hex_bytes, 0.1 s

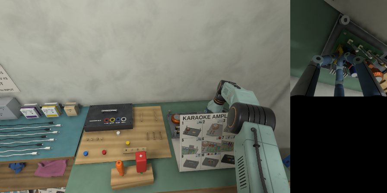R 416 706 596, -7 100 0, -100 -7 -7, 0, tips 0 -8 145, 5 6 145, -4 6 145. Base. Camera 762, 0 65 76, 100 0 0

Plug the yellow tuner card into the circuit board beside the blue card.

80F8007D7872815805FFF80078B83489A85984E77285984E800800800
